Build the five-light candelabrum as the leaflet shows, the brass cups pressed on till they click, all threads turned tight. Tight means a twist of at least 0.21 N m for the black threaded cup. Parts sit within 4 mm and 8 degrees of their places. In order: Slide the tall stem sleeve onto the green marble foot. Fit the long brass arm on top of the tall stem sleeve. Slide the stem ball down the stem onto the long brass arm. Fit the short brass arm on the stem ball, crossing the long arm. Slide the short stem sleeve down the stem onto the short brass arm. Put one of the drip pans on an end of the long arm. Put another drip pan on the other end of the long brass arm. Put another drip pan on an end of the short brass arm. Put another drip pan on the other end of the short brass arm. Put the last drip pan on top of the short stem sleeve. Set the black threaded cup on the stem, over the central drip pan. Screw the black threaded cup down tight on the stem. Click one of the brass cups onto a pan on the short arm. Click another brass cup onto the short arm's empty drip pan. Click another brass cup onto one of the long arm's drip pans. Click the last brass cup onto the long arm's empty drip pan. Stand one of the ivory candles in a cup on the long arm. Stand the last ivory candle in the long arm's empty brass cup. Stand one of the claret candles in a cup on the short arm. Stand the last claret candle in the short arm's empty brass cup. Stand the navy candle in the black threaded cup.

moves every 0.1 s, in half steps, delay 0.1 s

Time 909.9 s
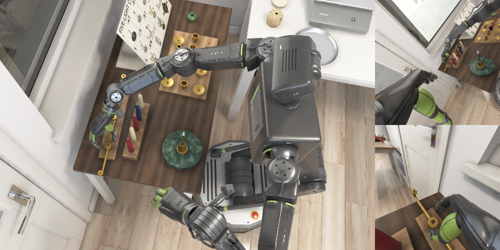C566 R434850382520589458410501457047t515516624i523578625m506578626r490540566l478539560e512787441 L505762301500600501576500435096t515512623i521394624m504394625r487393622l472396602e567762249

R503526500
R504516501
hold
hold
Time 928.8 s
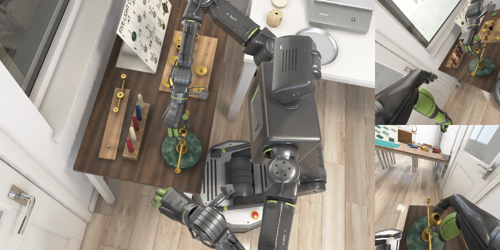C566 R511813379530593478443499418029t515524624i524568625m506569625r490542556l478542551e524746481 L505762301500600501576500435096t515512623i521394624m504394625r487393622l472396602e567762249

R502574501e484540488
R500572503e485544487
R500550503
R503528502
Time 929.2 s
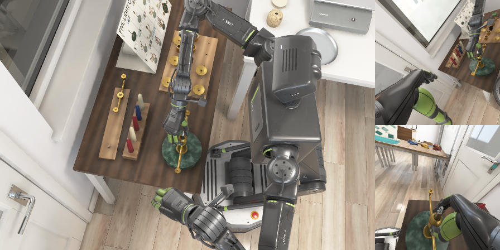C566 R511829379530593478443499418029t515524624i524568625m506569625r490542556l478542551e521754479 L505762301500600501576500435096t515512623i521394624m504394625r487393622l472396602e567761249

R503512502
hold
hold
hold
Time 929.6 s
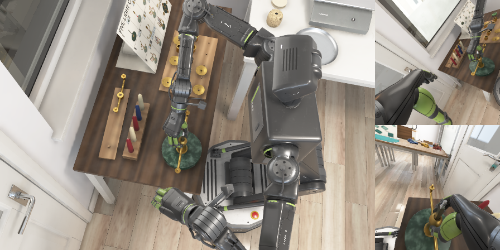C566 R511831379530593478443499418029t515524624i524568625m506569625r490542556l478542551e521756479 L505762301500600501576500435096t515512623i521394624m504394625r487393622l472396602e567761249

Rt501511498i499495499m500494498
R500498503t500501500i500500501m500499500
Rt500498500i500502500m500502500
R502492501t500496500i500504500m500504500
R502468501t500491500i500510500m500510500r500499502l500499501
R502438501t500491500i500510500m500509500r500497503l501497503
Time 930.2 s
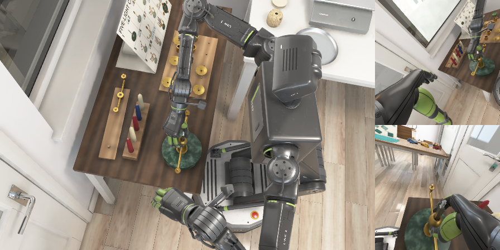C566 R511830379530593478443499418036t515520624i524571625m506572625r490542556l478542551e521754479 L505762301500600501576500435096t515512623i521394624m504394625r487393622l472396602e567761249

R503414502t500495500i500506500r500499506l500499504
R502402504r500499504l500499503e520442510
R488408513502504501500i499500500r500500503l500501504
R469426525503510502500r500500502l501499504
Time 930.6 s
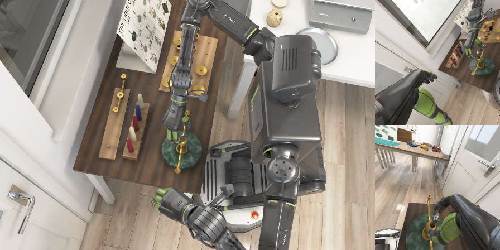C566 R510812380529593478442499418051t515513624i524579625m506580625r490540562l478540555e526743482 L505762301500600501576500435096t515512623i521394624m504394625r487393622l472396602e567762249

R444458543506518502500r500500502l501499504
R426486557508526503500r500500502
R417500563509528504500r500500502e515492513
R415502562509528504500r500500502e510492507
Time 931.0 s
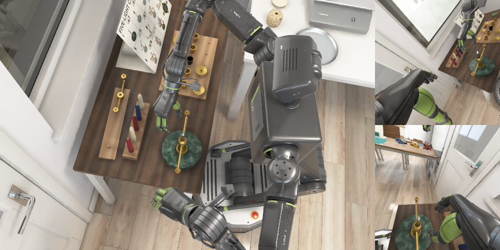C566 R496804390524595478430501428051t515514624i523579625m506580625r490540564l479539559e530740487 L505762302500600501576500435096t515512623i521394624m504394625r487393622l472396602e567762249

R416504560509528504500e505496504
R419506560511528506500e502498501
R416506560511528506500e496498495
R416508560511526506500e491496488
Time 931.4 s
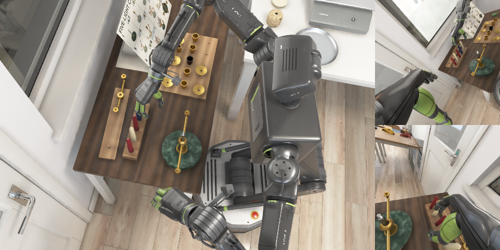C566 R477806403516597481417504445051t515514624i523579625m506580625r490540566l479539560e531740487 L505762301500600501576500435096t515512623i521394624m504394625r487393622l472396602e567762249

R416508560509528504500
R419510560509528504500
R428526561511528506500
R437544563511530506500
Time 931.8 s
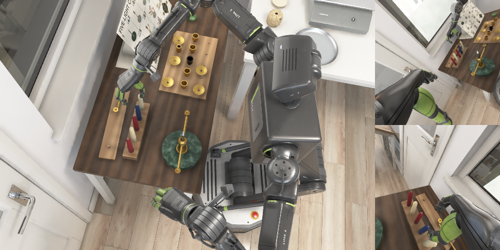C566 R458809416510598486407505463051t515514624i523579625m506580625r490540566l479539560e528741484 L505762301500600501576500435096t515512623i521394624m504394625r487393622l472396602e567762249

R453562560511530506500
R469576559511528506500e486536495
R476582557511528506500e488546499
R477584558511528506500
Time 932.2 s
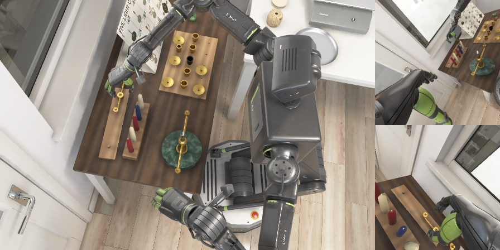C566 R449821427505600492402504482051t515514624i523579625m506580625r490540566l479539560e525745483 L505762301500600501576500435096t515512623i521394624m504394625r487393622l472396602e567762249

R477582555510528507500e488560496
R479580552508526506500e487558491
R486568539508520503500e488544486 Le495504504
R495550521504510501500
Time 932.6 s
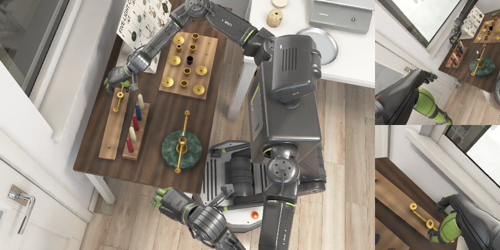C566 R443840440501600498400501503051t515514624i523579625m506580625r490540566l479539560e523757482 L505762302500600501576500435096t515512623i521394624m504394625r487393622l472396602e567762249

R498524509502504501500
hold
R502498501
hold
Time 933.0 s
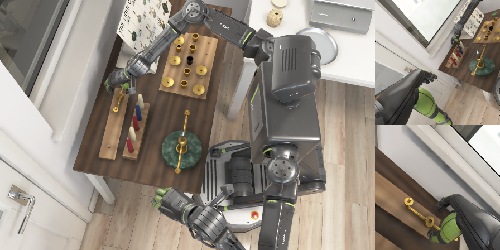C566 R442847443500600500400500508051t515514624i523579625m506580625r490540566l479539560e522762480 L505762302500600501576500435096t515512623i521394624m504394625r487393622l472396602e567762249

R502500501t500501500
R503514500t500507500i500497500m500497500r500500499l500500499
R506526499t500501500i501500500m499500500r499500500l501500500
R504532501t500508499i500496499m500496499r500500499l500500499
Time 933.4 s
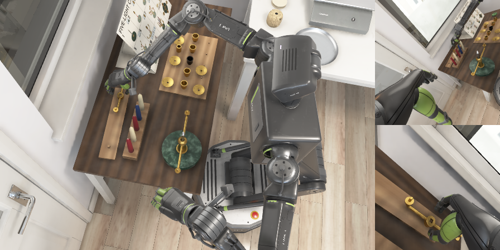C566 R443851442500600501400500508046t515517624i524578625m506579625r490540565l479539559e521764480 L505762301500600501576500435096t515512623i521394624m504394625r487393622l472396602e567762249

R503530500t500499500i500499500m500499500r500500501l500500501
R501516498
R502504501i500501501
Ri500501500
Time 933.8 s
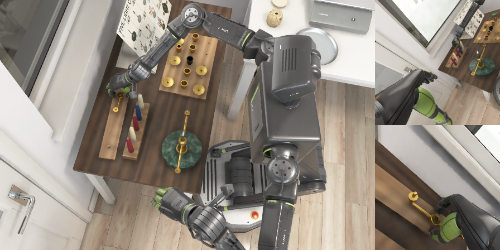C566 R443855442500600500400500508046t515517624i524577626m506578625r490540566l479539560e521767479 L505762302500600501576500435096t515512623i521394624m504394625r487393622l472396602e567762249

Rt500499500
Rt500506500i500494500m500494500
Rt500512500i500488500m500488500
Rt500512500i500488500m500488500
Rt500510500i500492500m500490500
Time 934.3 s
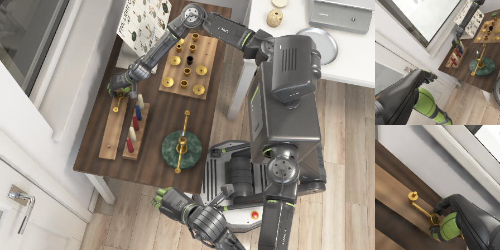C566 R443855442500600500400500508030t515524624i524569626m506569625r490540566l479539560e521767479 L505762302500600501576500435096t515512623i521394624m504394625r487393622l472396602e567762249

Rt500498500i500499500m500495500
Rt501504499i499496499m500499499l500500499
R502498501t502516495i499491497m500495497r500501498l500500498
Rt502522493i499490497m500493496r500500497l501500497
R502492501t502520494r500500497
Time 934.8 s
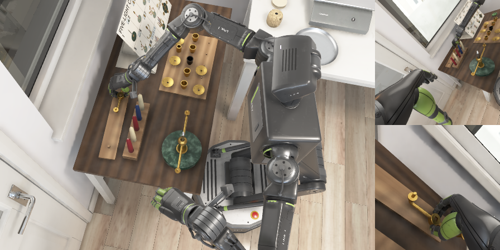C566 R443855442500600500400500508022t515527624i524566625m506564625r490540565l478539559e521767479 L505762302500600501576500435096t515512623i521394624m504394625r487393622l472396602e567762249

R503470500t502520494i498489497m499492497r500500497l501501497
R502442494499498502500m499491497r500500497e503462510
R505422474499486502500t502521494i498488497r500500497l500500498
R507412453500472500500t503524492i498486496m500490496r500500497l500500498
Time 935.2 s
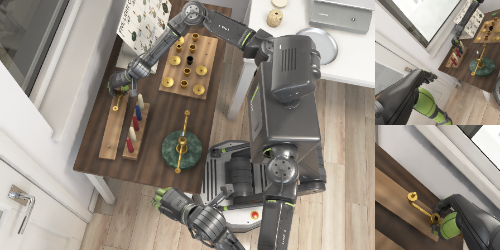C566 R443849442500600500400500507021t515528624i524566625m506564625r490540562l479540556e521763480 L505762302500600501576500435096t515512623i521394624m504394625r487393622l472396602e567762249

R509410440501466498500t503526490i498485495m500488495l500500498
R510414436500464500500t503527490r500501497l500501498
R510416433500462500500l500501498e497456488
R511418434500462500500i497485495e495458484
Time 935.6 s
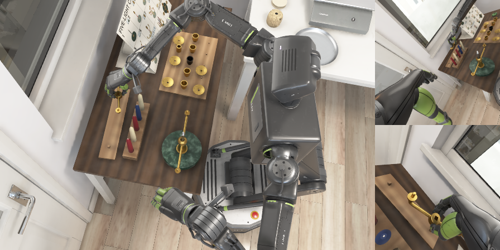C566 R444829428500600501402500480021t515529624i525565625m506564625r490541558l479540553e522750480 L505762301500600501576500435096t515512623i521394624m504394625r487393622l472396602e567762249

R514418433500462500500r499501499l500501499e496466485
R522426437500462500500e500476490
R540434442498462499500e504478498
R562450446498460499500r500501499e510482507
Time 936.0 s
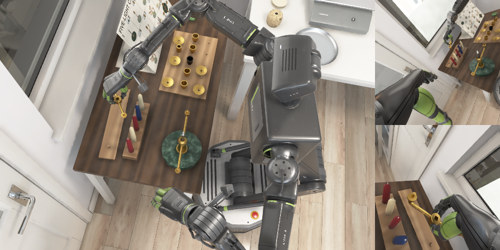C566 R448812413500600501412500453021t515529624i524565625m506564625r490542557l478541551e522743478 L505762301500600501576500435096t515512623i521394624m504394625r487393622l472396602e567762249

R579464454500462500500
R589472456500462500500
R594474457500462500500
R594476457500462500500e512488511
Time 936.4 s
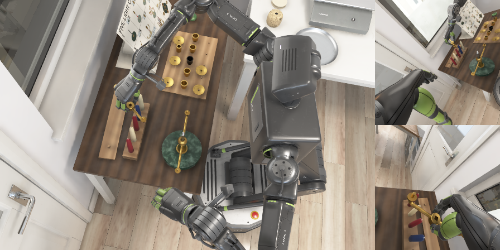C566 R465805402500600501429500429021t515529624i524565625m506564625r490542556l478541551e526741482 L505762301500600501576500435096t515512623i521394624m504394625r487393622l472396602e567762249

R595478456498462499500e508486503
R595478456500462497500
R595486456501462498500
R595494456500462500500
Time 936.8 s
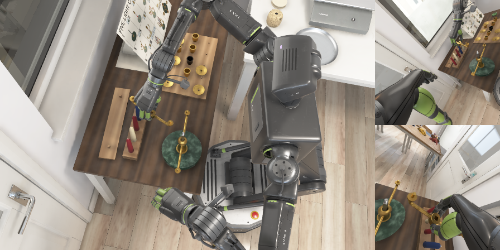C566 R483801393500600500449500414021t515529624i524565625m506564625r490542556l478541551e527739482 L505762301500600501576500435096t515512623i521394624m504394625r487393622l472396602e567762249

R593506454498462499500
R590514455498464499500e484500478
R578516461500470500500
R561510471500476500500
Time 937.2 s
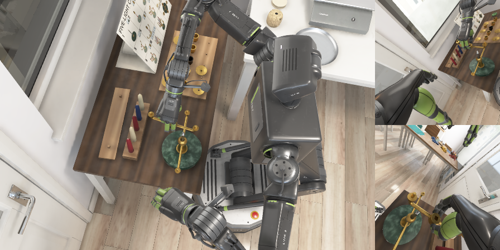C566 R503802383500600500476500403021t515529624i524565625m506564625r490542556l478541551e525739479 L505762302500600501576500435096t515512623i521394624m504394625r487393622l472396602e567762249

R533504485500486497500
R512500497
hold
hold
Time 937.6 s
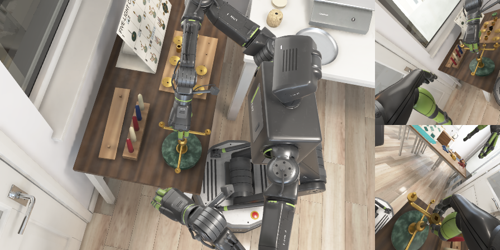C566 R511804379500600500487501401021t515529624i524565625m506564625r490542556l478541551e522740476 L505762301500600501576500435096t515512623i521394624m504394625r487393622l472396602e567762249

hold
hold
hold
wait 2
R499496504497502500500
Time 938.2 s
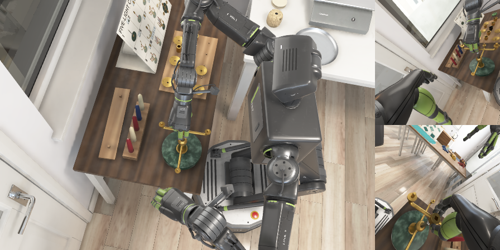C566 R511804379500600500487500401021t515529624i524565625m506564625r490542556l478541551e522740476 L505762301500600501576500435096t515512623i521394624m504394625r487393622l472396602e567762249

R498498506496506499500
R498498506
R499498504498502499500
R500502503
